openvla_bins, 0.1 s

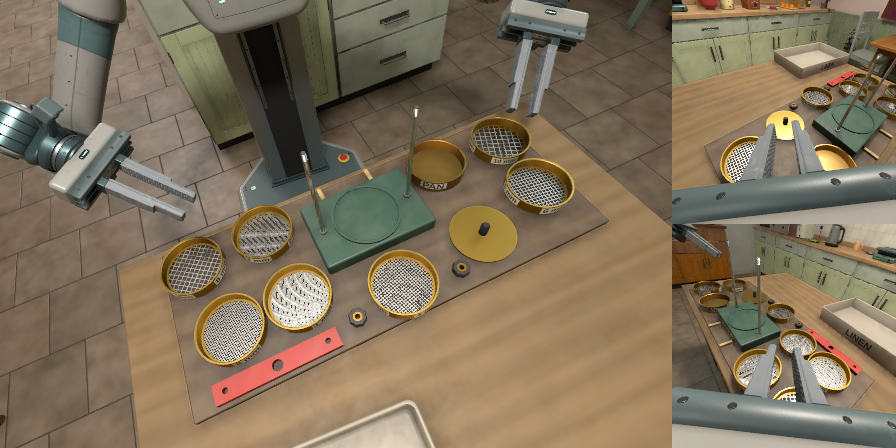R -250 -32 588, 89 42 19, -29 83 -47, 26. L 323 -203 622, -22 98 1, -98 -22 2, 26. Base. Camera 644, -10 -53 -84

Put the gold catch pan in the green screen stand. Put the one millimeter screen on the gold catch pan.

143 135 132 130 116 133 51 123 132 138 139 131 122 51 128 128 128
